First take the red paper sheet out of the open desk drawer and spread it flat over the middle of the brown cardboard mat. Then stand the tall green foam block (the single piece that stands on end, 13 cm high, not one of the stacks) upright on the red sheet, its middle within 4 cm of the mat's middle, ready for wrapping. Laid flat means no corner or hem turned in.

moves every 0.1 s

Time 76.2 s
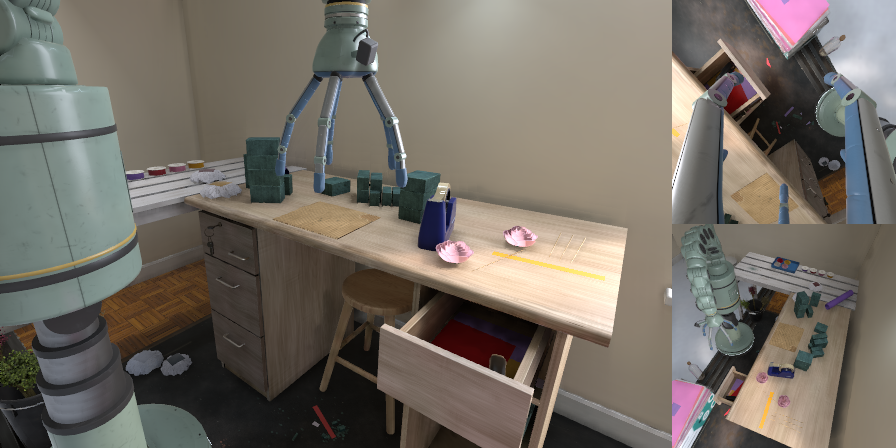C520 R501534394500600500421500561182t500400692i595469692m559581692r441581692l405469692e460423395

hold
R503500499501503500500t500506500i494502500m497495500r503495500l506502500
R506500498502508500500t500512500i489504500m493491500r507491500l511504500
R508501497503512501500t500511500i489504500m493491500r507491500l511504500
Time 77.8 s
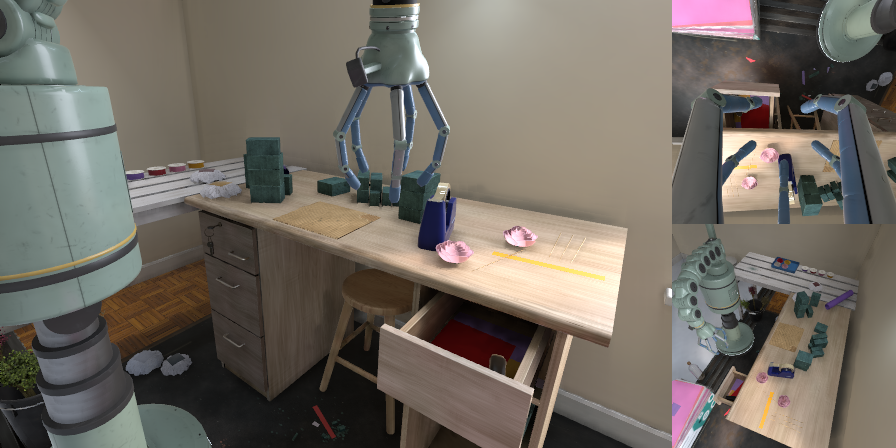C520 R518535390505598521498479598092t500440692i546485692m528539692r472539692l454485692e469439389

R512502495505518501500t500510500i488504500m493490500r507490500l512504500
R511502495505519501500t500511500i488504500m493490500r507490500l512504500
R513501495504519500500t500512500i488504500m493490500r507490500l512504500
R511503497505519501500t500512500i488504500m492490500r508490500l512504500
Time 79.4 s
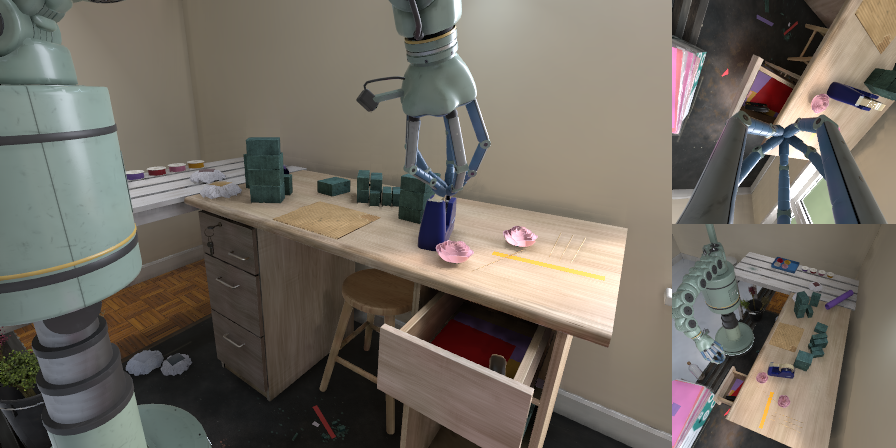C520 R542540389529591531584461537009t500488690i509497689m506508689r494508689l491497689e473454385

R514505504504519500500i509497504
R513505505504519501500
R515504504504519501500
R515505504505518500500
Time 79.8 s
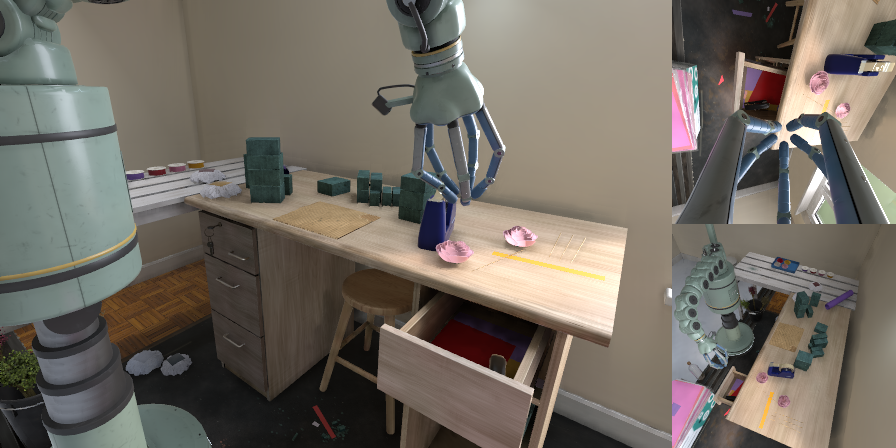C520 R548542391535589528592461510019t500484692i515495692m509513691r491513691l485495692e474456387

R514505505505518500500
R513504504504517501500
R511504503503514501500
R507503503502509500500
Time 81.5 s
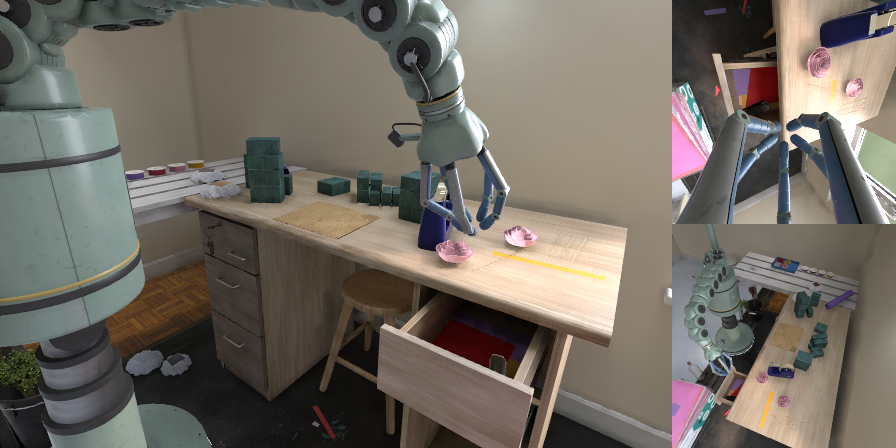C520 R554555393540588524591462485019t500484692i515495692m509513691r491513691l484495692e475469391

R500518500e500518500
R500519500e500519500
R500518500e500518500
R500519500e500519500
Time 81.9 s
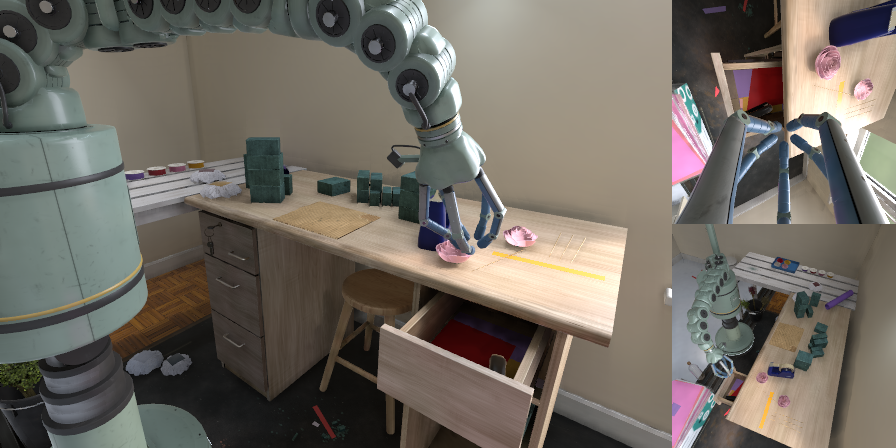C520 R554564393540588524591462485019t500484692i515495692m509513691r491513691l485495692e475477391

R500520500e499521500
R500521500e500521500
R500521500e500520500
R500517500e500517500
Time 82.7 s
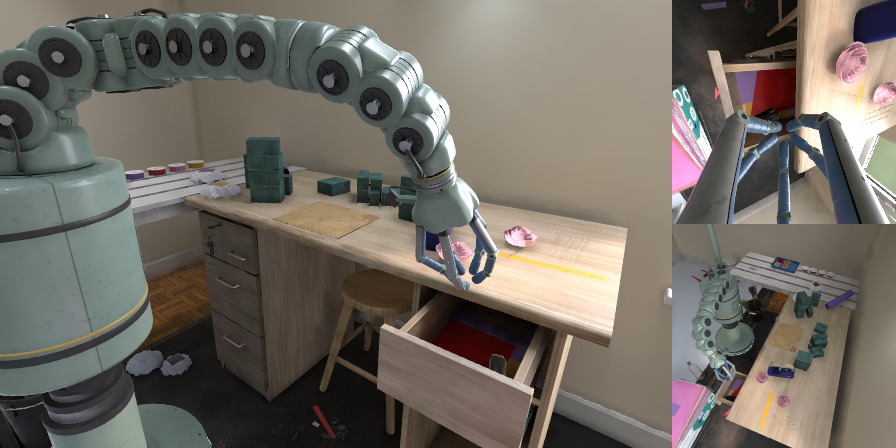C520 R554580393540588524591462485019t500484692i515495692m509513691r491513691l484495692e475494391

R500519500e500519500
R500518500e500518500
R500519500e500519500
R500519500e499520500
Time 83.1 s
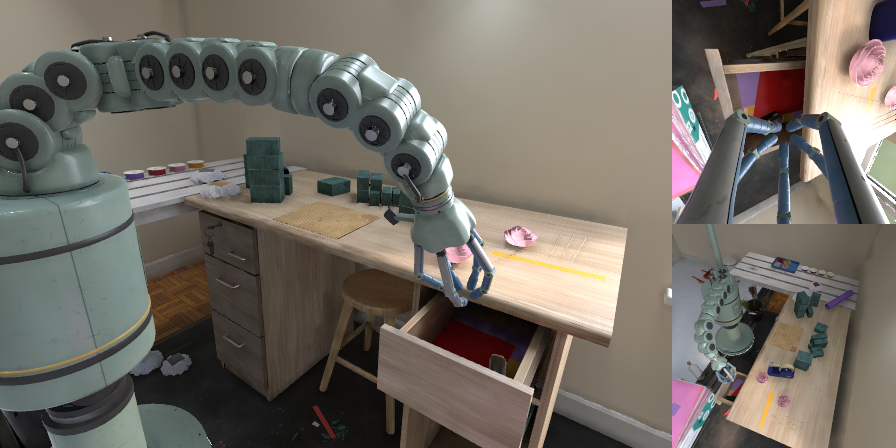C520 R554588393541588524591462485019t500484692i515495692m509513691r491513691l485495692e475502391

R500519500e499520500
R500516500e499518500
R500512500e500513500
R500506500
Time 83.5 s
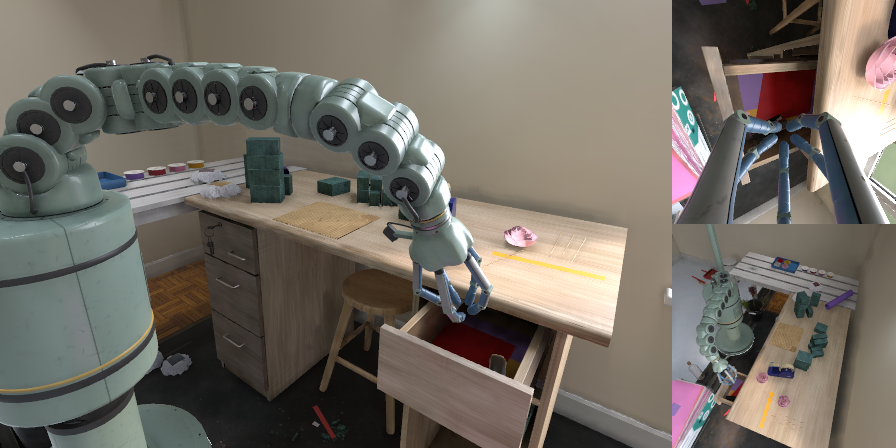C520 R554595393541588524591462485019t500484692i515495692m509513691r491513691l484495692e475509391

hold
hold
hold
hold
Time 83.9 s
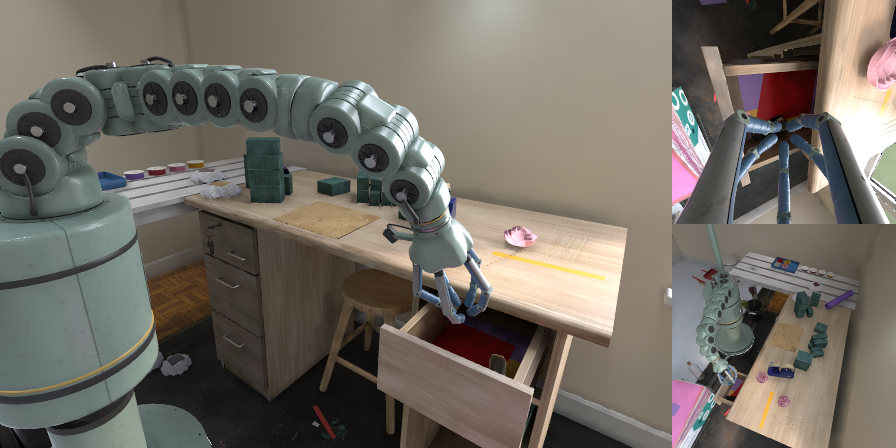C520 R554595393541588524591462485019t500484692i515495692m509513691r491513691l484495692e475509391

R503511503500499499500
R505522507501498498500
R506528509501497498500
R506526509501498498500
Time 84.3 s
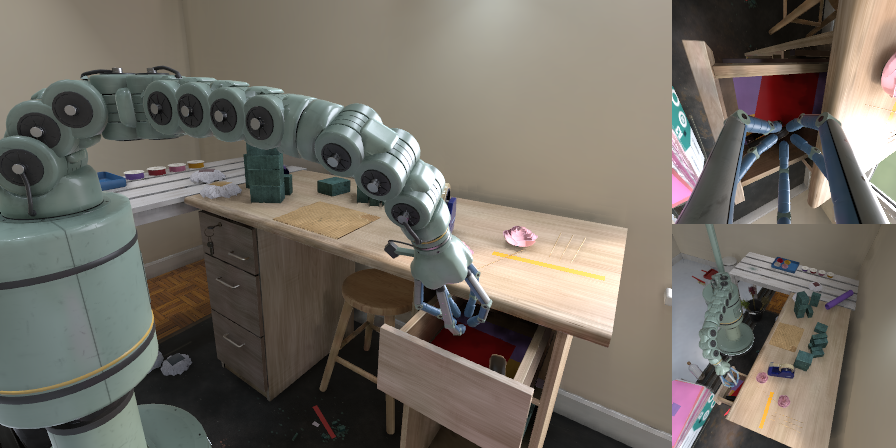C520 R556603396541587526591460488019t500484692i515495692m509513691r491513691l484495692e477516391

R506525509500498499500
R506523509500499499500
R506521508
R505522507
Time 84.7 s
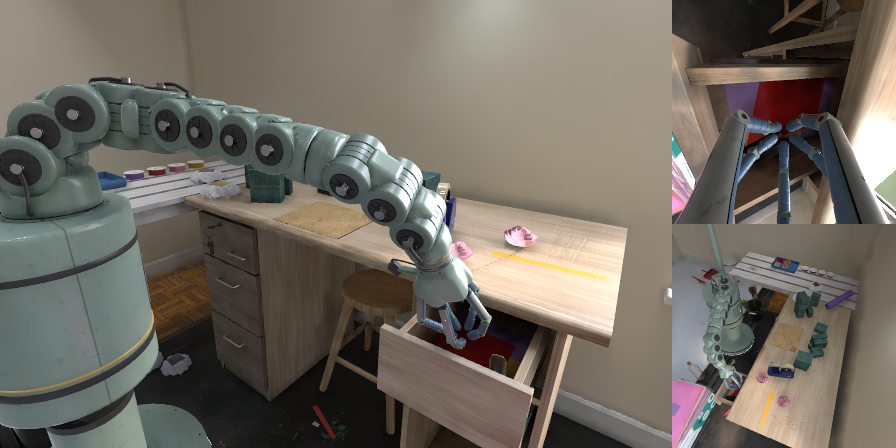C520 R558613399541587527591460489019t500484692i515495692m509513691r491513691l484495692e479526392

R505519506501500499500e503512499
R504516504501500498500e503504495
R502515503501500498500e501506497
R501514503501500498500t500497500i503499500m502502500r498502500l498499500
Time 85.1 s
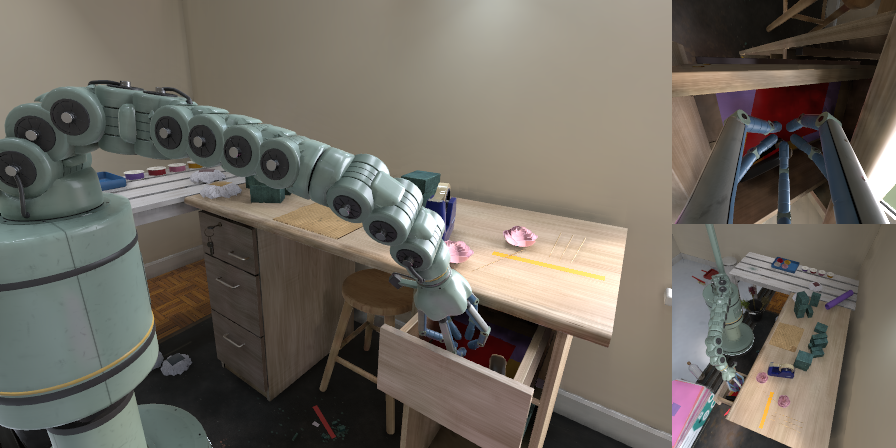C520 R560620401543586528590459489019t500484692i515495692m509513691r491513691l484495692e480530392

R501514502501500498500
R501514501502500497500t500498500e499509495
R500513501502500497500t500497500i503499500m502503500r498503500l497499500e499506494
R500511499501500497500
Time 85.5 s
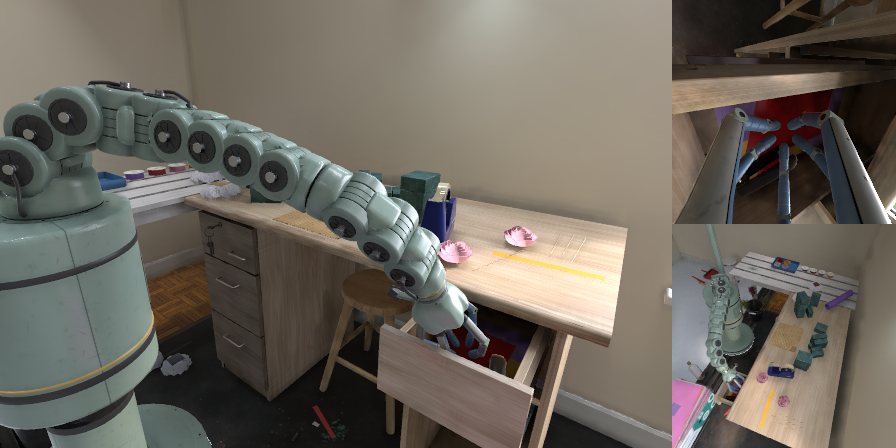C520 R560626402546584530589456488027t500480692i519494692m512516691r488516691l481494692e480534390

R500506501501500498500t500495500i505499500m503504500r497504500l495498500
R500502499
Rl496499500
Rt500498500i502499500m501502500r499502500l495498500
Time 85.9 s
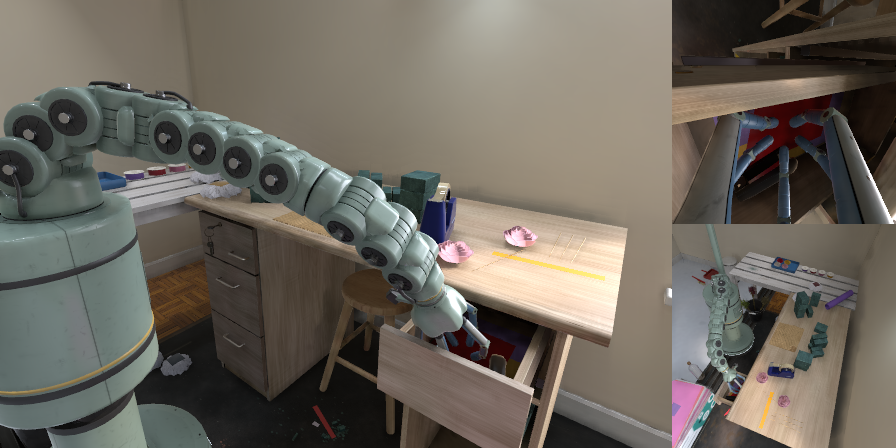C520 R560626402547583530588455488035t500476692i523493692m514519691r486519691l478493692e479535390

Rt500497500i503499500m502502500r498502500l494498499
Rl494498499
hold
Rt500498500i502499500m502502500r498502500l495498500
Rt500497500i502499500l495498501
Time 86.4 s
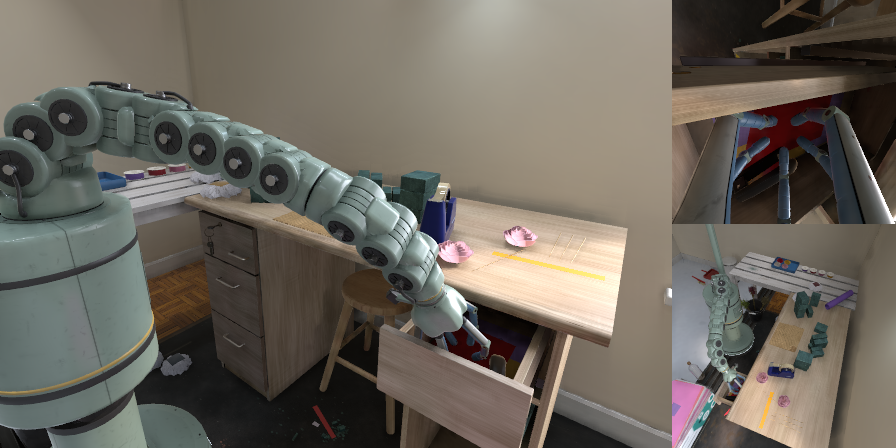C520 R560627402546583530589455488042t500473692i526492692m516522691r484522691l472491691e479536390

R499500497
Rt500499500m501501500r499501500
Rt500498500i503499500m502503500r498503500l496499500
Rt500497500l496499500
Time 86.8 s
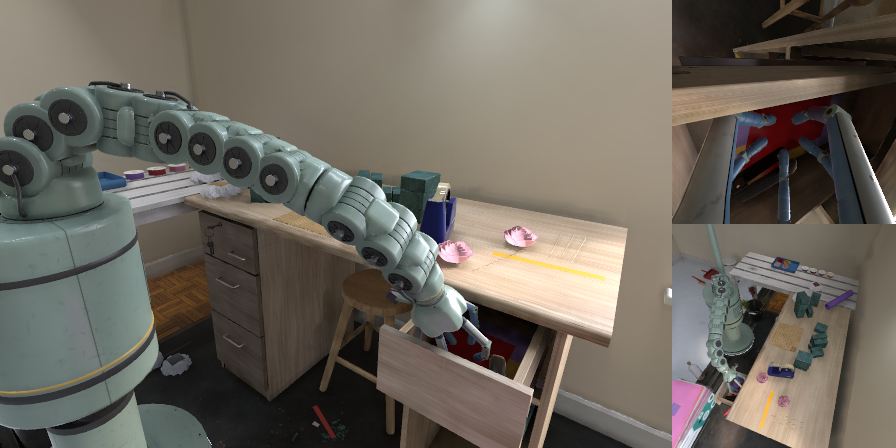C520 R560627402546583530589455488049t500469692i529491692m518525691r482525692l468490691e479536390

Rl496499500
Rt500499500
Rt500498500i503499500m502502500r498502500l496499500
Rt500497500
hold
Rt500499500
Rt500498500i503499500m502502500r498502500l497499500
Rt500497500l496499500
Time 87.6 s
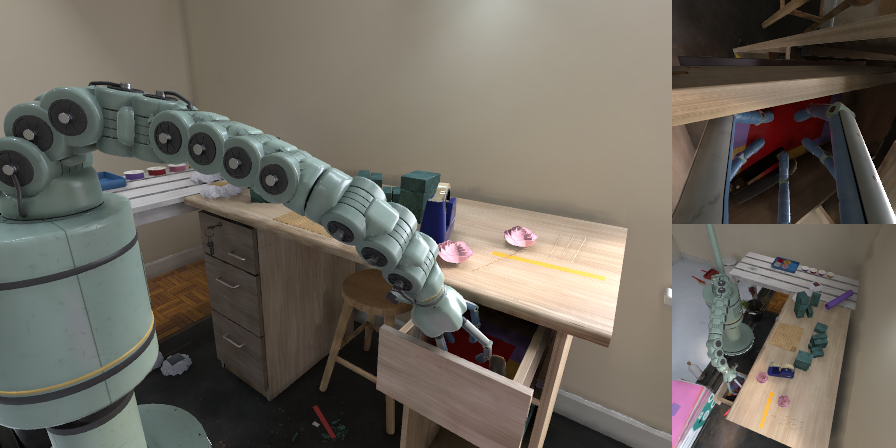C520 R560627402546583530589455488058t500464692i534489692m521528692r479529692l464488692e479536390

hold
Rt500499500m501501500r499501500
Rt500498500i502499500m502502500r498502500l496499500
R499500497t500497500i503499500m502503500r498503500l496499500
Rl496499500
Rt500499500
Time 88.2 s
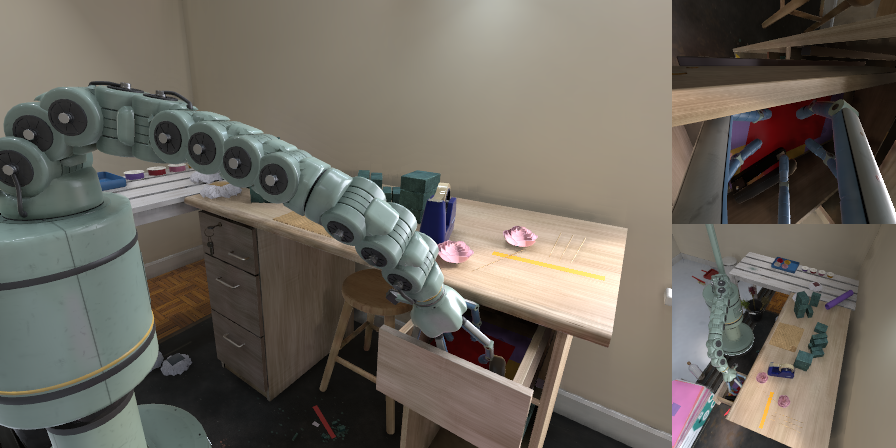C520 R560627402546583530589455488069t500459692i539487692m524533692r476533692l460487692e479536390

Rt500498500i502499500m501502500r499502500l496499500
Rt500497500i503499500m502502500r498502500l495498500
hold
Rt500499500
Rt500498500i503499500m502502500r498502500l496499500
Rt500497500m502503500
Rr498502500l496499499
hold
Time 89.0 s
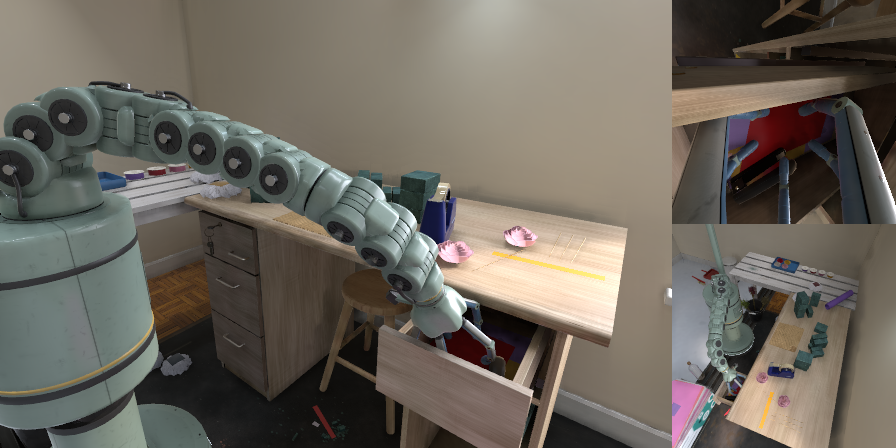C520 R560627402546583530588455488079t500454692i543486692m527537692r473537692l454485691e479536390

Rl498500500
Rl499500500
hold
Rl501500500
hold
Rt500499500l501500500
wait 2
R500502498
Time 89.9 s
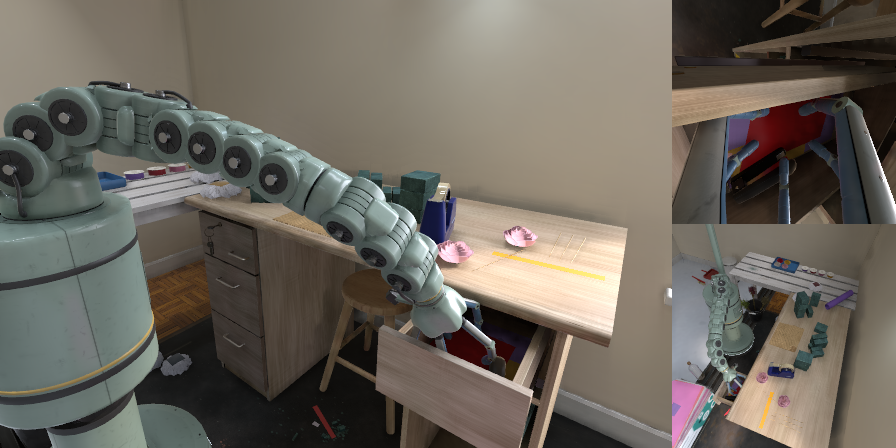C520 R560627402547583530588455488079t500454692i543486692m527537692r473537692l456486691e479535390

R500505499
R501507500
R501508500t500498500l500500501
R501507500
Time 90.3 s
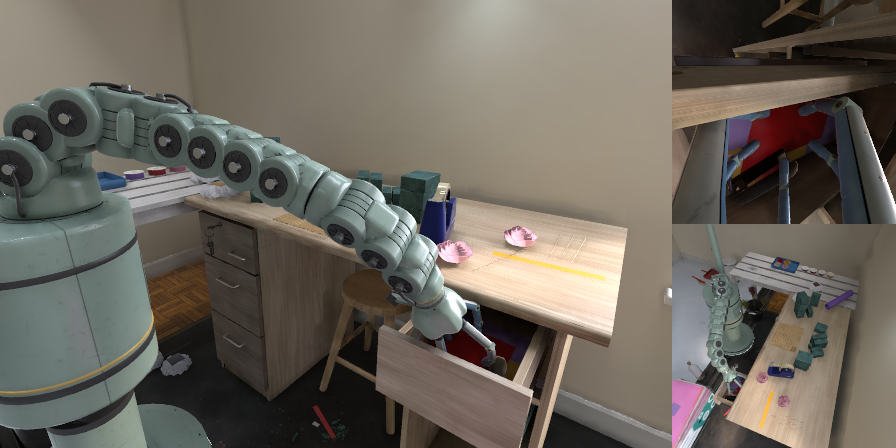C520 R560628402546583530588455487078t500456691i543486692m527537692r473537692l457486691e479537390

R500505500t500496501
Rt500495501
Rl497499501
Rt500494501
Rl496499501
Rt500493502
Rl495498502
Rt500492502
R501506500t500491501
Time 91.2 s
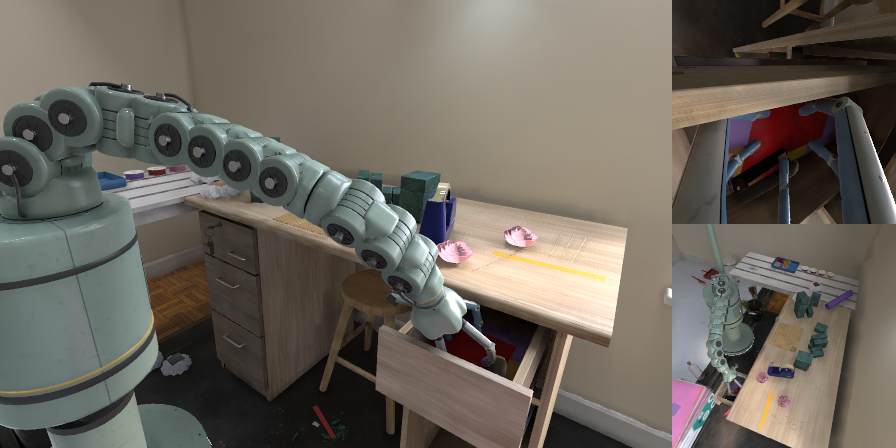C520 R560627402547583530588455487078t500456691i543486692m527537692r473537692l458486692e479537390

Rt500491501l494498501
Rt500491501
Rt500490502l493498501
Rt500496501i498501500m499498500r501498500l497499501
Rt500502500i493502499m496494499r504494499l506502499
R500507500501500500500t500508499i486505497m492489498r508489498l513504498
